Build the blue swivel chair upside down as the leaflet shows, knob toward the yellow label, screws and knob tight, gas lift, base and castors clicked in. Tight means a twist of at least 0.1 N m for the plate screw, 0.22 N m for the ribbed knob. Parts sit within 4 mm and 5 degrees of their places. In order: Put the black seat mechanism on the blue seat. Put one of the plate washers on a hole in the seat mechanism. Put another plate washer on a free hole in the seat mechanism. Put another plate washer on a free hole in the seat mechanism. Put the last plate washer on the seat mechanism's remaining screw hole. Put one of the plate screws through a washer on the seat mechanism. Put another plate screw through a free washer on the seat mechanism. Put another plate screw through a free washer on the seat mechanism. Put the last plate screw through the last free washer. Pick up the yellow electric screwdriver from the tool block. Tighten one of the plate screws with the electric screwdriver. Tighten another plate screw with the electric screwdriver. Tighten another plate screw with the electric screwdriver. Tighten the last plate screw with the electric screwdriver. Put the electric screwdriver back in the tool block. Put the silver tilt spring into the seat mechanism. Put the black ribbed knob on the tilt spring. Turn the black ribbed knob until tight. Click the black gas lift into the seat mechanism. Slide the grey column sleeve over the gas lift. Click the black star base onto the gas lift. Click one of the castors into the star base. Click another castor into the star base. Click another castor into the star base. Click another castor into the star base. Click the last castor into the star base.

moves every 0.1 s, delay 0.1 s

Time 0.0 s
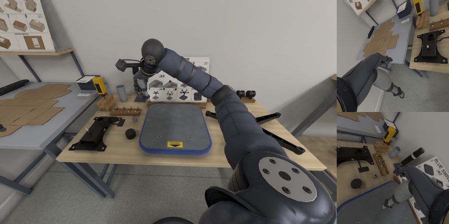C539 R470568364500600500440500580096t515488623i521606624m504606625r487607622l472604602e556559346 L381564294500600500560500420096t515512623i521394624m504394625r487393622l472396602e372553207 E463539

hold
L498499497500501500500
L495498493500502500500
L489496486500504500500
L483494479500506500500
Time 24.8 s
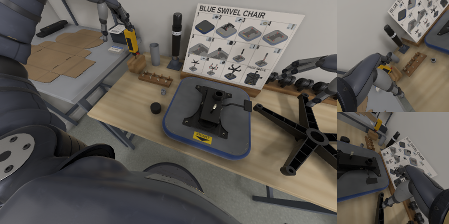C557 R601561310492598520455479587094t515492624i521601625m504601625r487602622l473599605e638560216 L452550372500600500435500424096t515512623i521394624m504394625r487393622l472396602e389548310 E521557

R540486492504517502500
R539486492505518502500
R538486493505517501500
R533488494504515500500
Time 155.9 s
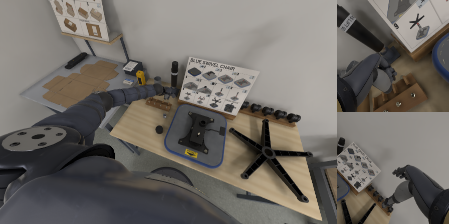C557 R632549304501594535501465594094t515492624i521601625m504601625r487602622l473599605e636550195 L500671392502600503455504411000t521456581i517452625m506456575r490460566l478461560e430594321 E521557

L487508487500499500500
L490514490
L497517496
L500514499
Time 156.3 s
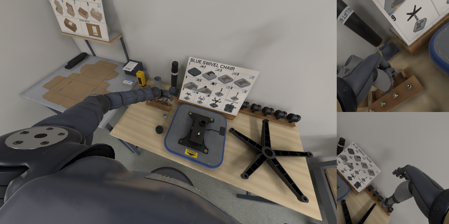C557 R632549304501594535501465594094t515492624i521601625m504601625r487602622l473599605e636550195 L496675389502600503456504410000t521456581i517452625m506456575r490460566l478461560e426596319 E521557

L501508500
L501503500
L500501501
L503501503i500499500
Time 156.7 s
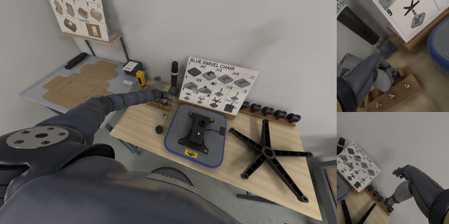C557 R632549304501594535501465594094t515492624i521601625m504601625r487602622l473599605e636550195 L496678389502600503456504410000t521456581i517453624m506456575r490460566l478461560e428598318 E521557

L507501506
L509500507
L509500507
L508500507i500498501
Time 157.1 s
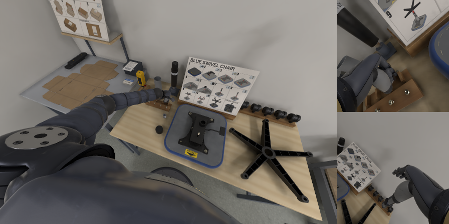C557 R632549304501594535501465594094t515492624i521601625m504601625r487602622l473599605e636550195 L499678391502600503456504410000t521456580i518454624m506456575r490460566l478461560e431598319 E521557

L508499506
L504499504
L502499501
L499494500
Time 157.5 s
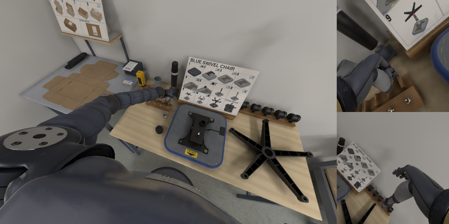C557 R632549304501594535501465594094t515492624i521601625m504601625r487602622l473599605e636550195 L502678393502600503456504410000t521456581i518452625m506456575r490460566l478461560e435598321 E521557

L499488499e492492503
L503483495
L508482492
L506488495
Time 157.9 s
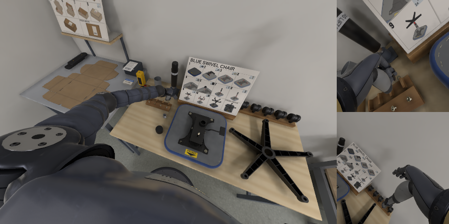C557 R632549304501594535501465594094t515492624i521601625m504601625r487602622l473599605e636550195 L503673392502600503456504410000t521456581i518452625m506456575r490460566l478461560e433595321 E521557

L502495498
hold
hold
hold
hold
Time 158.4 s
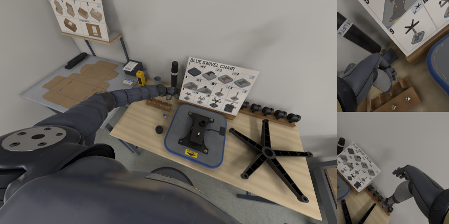C557 R632549304501594535501465594094t515492624i521601625m504601625r487602622l473599605e636550195 L504671391502600503456504410000t521456581i518452625m506456575r490460566l478461560e432595322 E521557

L494506500500501500500
L488512501
L490517501
L496518500
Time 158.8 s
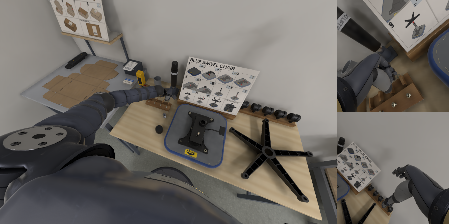C557 R632549304501594535501465594094t515492624i521601625m504601625r487602622l473599605e636550195 L500674391501600503455504411000t521456581i518452625m506456575r490460566l478461560e431595321 E521557

L500514499
L501507500
hold
L501501501
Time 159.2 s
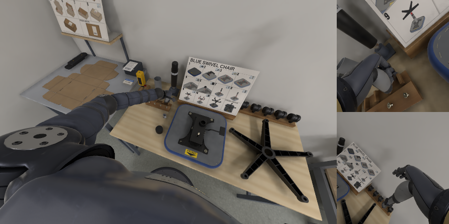C557 R632549304501594535501465594094t515492624i521601625m504601625r487602622l473599605e636550195 L500679391502600503455504411000t521456581i518453624m506456575r490460566l478461560e433598320 E521557

L505501503
L510501504i499499500
L513501505
L513500506
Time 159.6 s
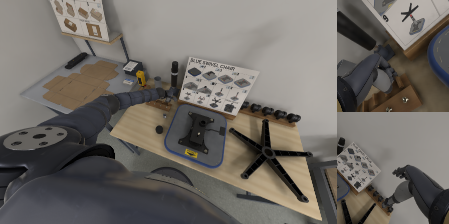C557 R632549304501594535501465594094t515492624i521601625m504601625r487602622l473599605e636550195 L503679392502600503455504411000t521456581i517453624m506456575r490460566l478461560e436598321 E521557

L513499506
L512500505
L512500505
L512500505
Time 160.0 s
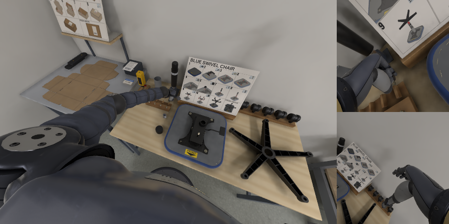C557 R632549304501594535501465594094t515492624i521601625m504601625r487602622l473599605e636550195 L509679395502600503455504411000t521456581i517454624m506456575r490460566l478461560e443598322 E521557

L513500506
L512500505
L507499503
L502498501
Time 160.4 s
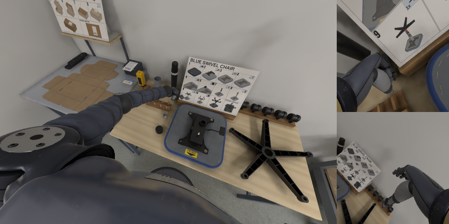C557 R632549304501594535501465594094t515492624i521601625m504601625r487602622l473599605e636550195 L514679397502600503455503411000t521456581i517454624m506456575r490460566l478461560e450598322 E521557

L499494500
L497490499
L488489495
L479489491e467494501
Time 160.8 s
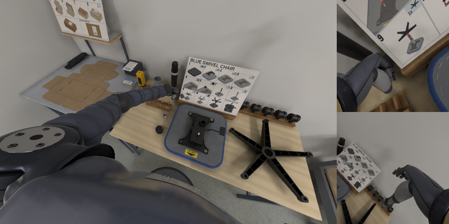C557 R632549304501594535501465594094t515492624i521601625m504601625r487602622l473599605e636550195 L513676397502600503455504411000t521456581i517454624m506456575r490460566l478461560e448597323 E521557

L475490489
L477490490
L485494493
hold
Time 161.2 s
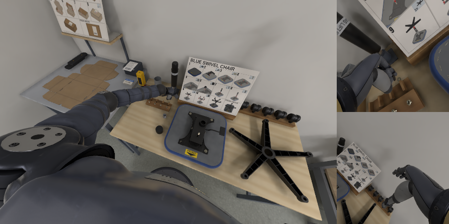C557 R632549304501594535501465594094t515492624i521601625m504601625r487602622l473599605e636550195 L503672392502600504455504411000t521456581i517454624m506456575r490460566l478461560e435595322 E521557

hold
hold
hold
hold
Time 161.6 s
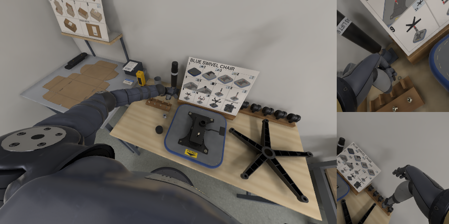C557 R632549304501594535501465594094t515492624i521601625m504601625r487602622l473599605e636550195 L503672392502600503455504411000t521456581i517454624m506456575r490460566l478461560e432595322 E521557

L489504500
L481509500
L485515500
L495517500
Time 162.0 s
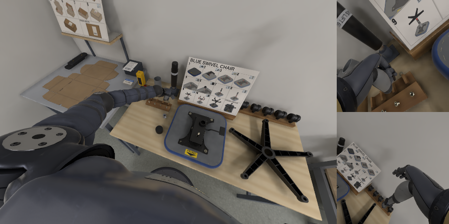C557 R632549304501594535501465594094t515492624i521601625m504601625r487602622l473599605e636550195 L498674392501600503455504411000t521456581i517454624m506456575r490460566l478461560e430595321 E521557

L500514499
L500508500
L501503500
L502500499
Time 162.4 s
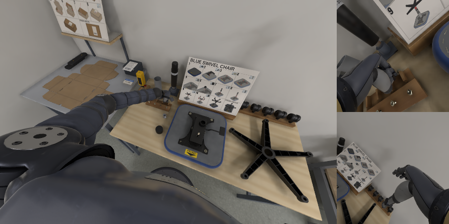C557 R632549304501594535501465594094t515492624i521601625m504601625r487602622l473599605e636550195 L497679392502600503455504411000t521456581i518454624m506456575r490460566l478461560e432597320 E521557

L505500498i500498501
L508500497
L510500496i500497501
L510501496
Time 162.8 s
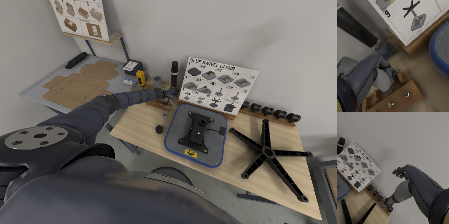C557 R632549304501594535501465594094t515492624i521601625m504601625r487602622l473599605e636550195 L500679391502600503455504411000t521456581i518453624m506456575r490460566l478461560e433598320 E521557

L510501496i499498501
L509501496
L506501497
L502500499
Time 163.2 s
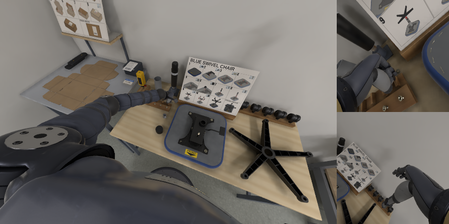C557 R632549304501594535501465594094t515492624i521601625m504601625r487602622l473599605e636550195 L504679390502600503455504411000t521456581i517452625m506456575r490460566l478461560e435599320 E521557

L500495500
L499489502
L502483506i500501500
L504481509
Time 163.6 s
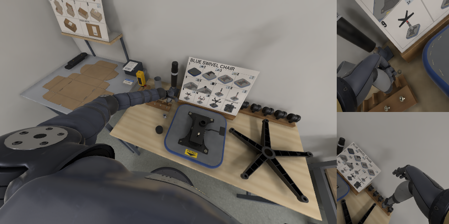C557 R632549304501594535501465594094t515492624i521601625m504601625r487602622l473599605e636550195 L504676390502600503455504411000t521456581i517451625m506456575r490460566l478461560e434598320 E521557

L504487507
hold
hold
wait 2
L497504496e496498500
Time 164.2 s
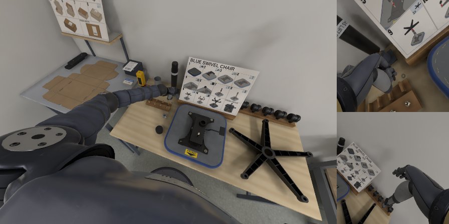C557 R632549304501594535501465594094t515492624i521601625m504601625r487602622l473599605e636550195 L506672392502600503455504411000t521456581i517452624m506456575r490460566l478461560e435596322 E521557

L494508492
L494513494
L497517497
L500514499
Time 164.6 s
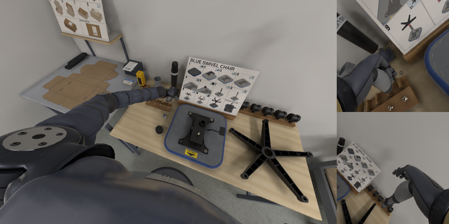C557 R632549304501594535501465594094t515492624i521601625m504601625r487602622l473599605e636550195 L504675390502600503455504411000t521456581i517452624m506456575r490460566l478461560e433596321 E521557

L500509500
L501503500
L501501500
L505501499
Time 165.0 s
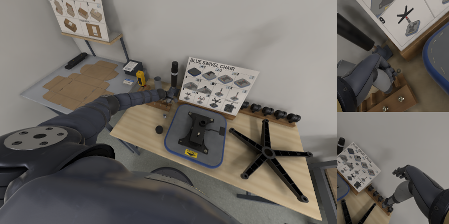C557 R632549304501594535501465594094t515492624i521601625m504601625r487602622l473599605e636550195 L504679390502600503455504411000t521456581i517453624m506456575r490460566l478461560e435598320 E521557

L510500499
L512500499
L511500499
L507500499i500498501
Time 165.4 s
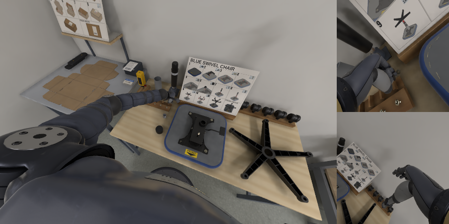C557 R632549304501594535501465594094t515492624i521601625m504601625r487602622l473599605e636550195 L507679390502600503455504411000t521456581i517453624m506456575r490460566l478461560e438599320 E521557

L502499500
L499495500
L500488500
L506483500i500501500
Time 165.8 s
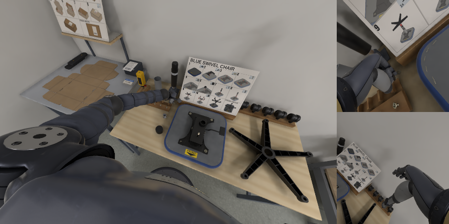C557 R632549304501594535501465594094t515492624i521601625m504601625r487602622l473599605e636550195 L509678389502600503455504411000t521456581i517451625m506456575r490460566l478461560e439599320 E521557

L511482499
L508488499
L503495500
hold
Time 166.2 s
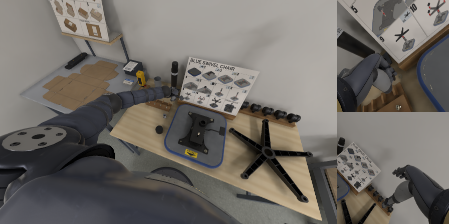C557 R632549304501594535501465594094t515492624i521601625m504601625r487602622l473599605e636550195 L512672389502600503455504411000t521456581i518453624m506456575r490460566l478461560e438597322 E521557

hold
hold
hold
L500497500498500499500
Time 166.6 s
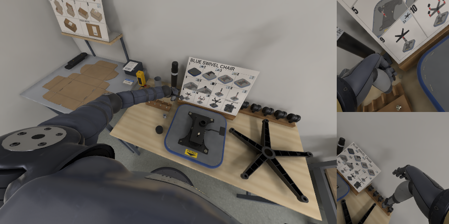C557 R632549304501594535501465594094t515492624i521601625m504601625r487602622l473599605e636550195 L512672389502600503455504411000t521456581i518453624m506456575r490460566l478461560e438597322 E521557

L499494500496500497500
L498491501495501494500
L498490500493501492500
L497493501491500491500
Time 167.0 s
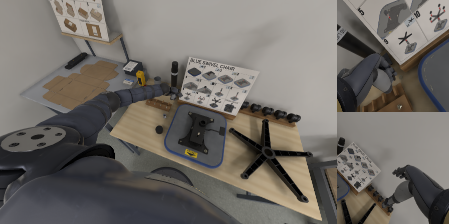C557 R632549304501594535501465594094t515492624i521601625m504601625r487602622l473599605e636550195 L512669389508600497455501411000t521456581i518453624m506456575r490460566l478461560e437595322 E521557

L497498501490500490500
L497504500492499491500
L497508500495499493500e500501500
L498510500497499496500
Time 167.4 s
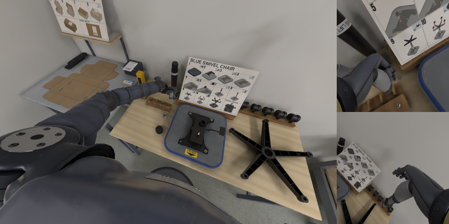C557 R632549304501594535501465594094t515492624i521601625m504601625r487602622l473599605e636550195 L511669389521597485455496411000t521456581i518453624m506456575r490460566l478461560e435594323 E521557

L500508500498500498500
L501505500
L500502500
hold
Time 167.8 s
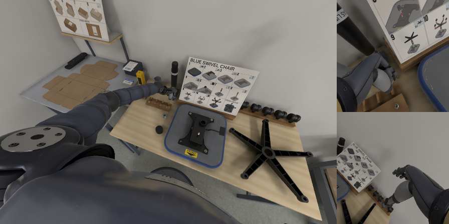C557 R632549304501594535501465594094t515492624i521601625m504601625r487602622l473599605e636550195 L511672389524596483455495411000t521456581i518453624m506456575r490460566l478461560e436595323 E521557

hold
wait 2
L500496500
L500491500
L500487500
